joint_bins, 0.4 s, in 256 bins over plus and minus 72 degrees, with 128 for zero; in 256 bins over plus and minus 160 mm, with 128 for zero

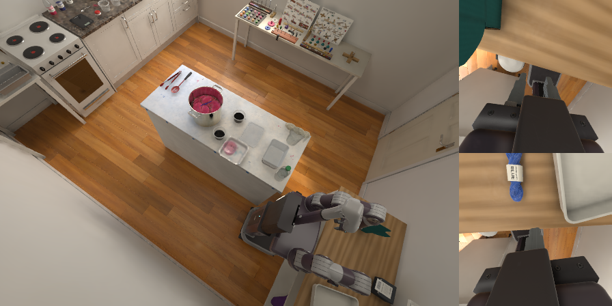R joints -3 8 53 105 1 14 2, 341 -173 129, 0 0 -100, 1 -100 0, 0. L joints -2 15 40 115 1 10 2, 338 178 132, 0 0 -100, 1 -100 0, 38. Torso joints 777. Base. Camera -473 -309 1635, -11 39 -91, 89 44 8

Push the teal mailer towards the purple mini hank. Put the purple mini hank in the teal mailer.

127 131 126 124 128 129 130 0 132 126 129 130 129 126 118 104 128 128 128 128
